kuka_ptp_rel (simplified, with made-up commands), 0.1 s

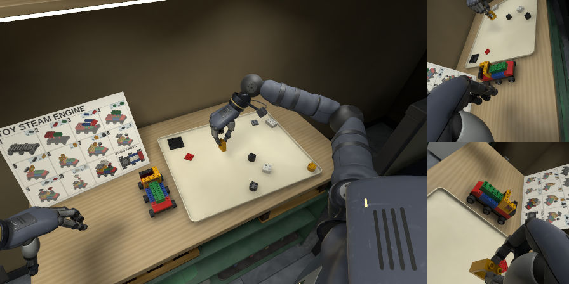R joints 71 83 -60 97 111 -71 -41, 485 -413 167, 2 -1 -100, 62 79 0, 4, tips 15 32 124, 16 56 126, 7 45 63, -10 42 56, -22 42 51. L joints 87 23 -53 56 101 -100 -57, 614 131 254, 0 0 -100, 8 100 0, 96, tips 15 12 123, 21 -106 124, 4 -106 125, -13 -107 122, -28 -104 102. Torso joints 635. Base. Camera 216 192 818, 32 -63 -71, -89 -46 2

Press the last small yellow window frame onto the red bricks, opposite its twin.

R: PTP_REL {A1 1.08, A2 -4.91, A3 -0.28, A4 -2.78, A5 -1.75, A6 -0.73, A7 1.94}
R: GRIP(0.0)
